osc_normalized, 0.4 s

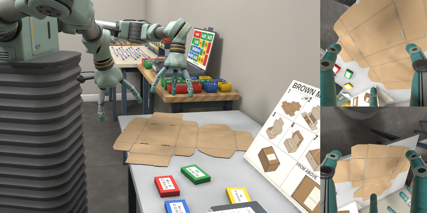R 389 -71 162, 12 37 -92, 36 85 39, 142, tips 0 -82 147, 71 41 147, -71 41 147. L 569 91 170, -7 -26 -96, -2 96 -26, 142, tips 0 82 147, 71 -41 147, -71 -41 147. Base. Camera 673 -1116 478, -12 95 -29, 99 13 2

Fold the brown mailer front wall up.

[0.001, -0.007, -0.001, 0.000, 0.000, 0.000, -1.00, 0.000, 0.000, 0.000, 0.000, 0.000, 0.000, 0.000, 0.000, 0.000, 0.002, -0.008, 0.000, 0.000, 0.000, 0.000, -1.00, 0.000, 0.000, 0.000, 0.000, 0.000, 0.000, 0.000, 0.000, 0.000, -0.027, 0.174, -0.037]
